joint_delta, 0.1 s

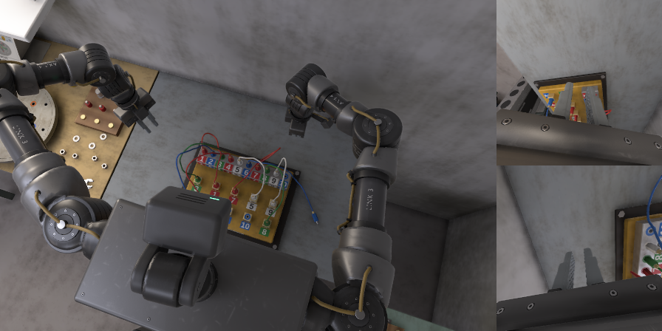R joints 81 2 -105 64 -74 -3 59, 567 -68 135, 0 -3 -100, -100 -7 0, 17. L joints 100 61 -125 109 -57 13 21, 414 380 197, -13 -28 -95, 91 -42 0, 21. Torso joints 895. Base. Camera 83 -101 1238, 27 13 -95, 31 -95 -4

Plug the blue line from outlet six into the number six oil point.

R522499436512504528605500 L502500501502498501501500 T498 B500500500
